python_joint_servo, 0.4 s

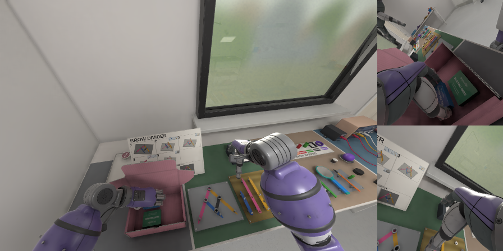R joints 36 22 -15 129 13 -101 26, 450 -167 211, 0 0 -100, 100 0 0, 96, tips 15 -12 123, 21 106 124, 4 106 125, -13 107 122. L joints 9 25 -3 113 57 -73 -74, 347 167 43, 21 0 -98, -17 98 -4, 62, tips 16 -8 124, 21 -85 126, 4 -86 125, -13 -81 122. Torso joints 469. Base. Camera 153 3 635, 77 3 -64, 3 -100 0
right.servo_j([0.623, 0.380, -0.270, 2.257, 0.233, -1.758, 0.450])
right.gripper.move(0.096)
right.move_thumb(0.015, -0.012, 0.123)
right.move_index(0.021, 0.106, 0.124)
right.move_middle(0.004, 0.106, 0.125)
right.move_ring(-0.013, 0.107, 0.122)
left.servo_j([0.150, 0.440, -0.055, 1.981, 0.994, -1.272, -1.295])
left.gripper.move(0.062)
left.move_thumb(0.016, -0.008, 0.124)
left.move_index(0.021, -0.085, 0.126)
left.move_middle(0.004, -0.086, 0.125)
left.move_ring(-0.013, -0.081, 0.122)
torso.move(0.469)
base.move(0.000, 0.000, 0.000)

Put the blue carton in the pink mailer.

left.servo_j([0.150, 0.429, -0.071, 1.924, 0.990, -1.229, -1.339])
left.gripper.move(0.047)
left.move_thumb(0.016, -0.014, 0.124)
left.move_index(0.021, -0.082, 0.126)
left.move_middle(0.004, -0.084, 0.125)
left.move_ring(-0.013, -0.080, 0.122)
